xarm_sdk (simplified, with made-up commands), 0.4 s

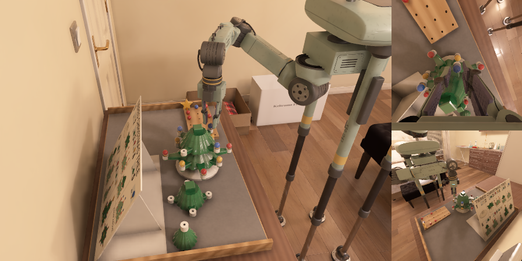R 605 54 169, 0 0 -100, -86 51 0, 26. Base. Camera 798 901 756, -13 -80 -59, -99 16 0
arm.set_servo_cartesian([604.5, 53.5, 169.3, 179.9, 0.0, -120.5])
arm.set_gripper_position(181)
base.move(0.0, 0.0, 0.0)

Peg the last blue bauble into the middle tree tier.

arm.set_servo_cartesian([604.5, 28.8, 188.3, 179.9, 0.0, -123.9])
arm.set_gripper_position(210)
base.move(-0.2, -0.2, 0.0)
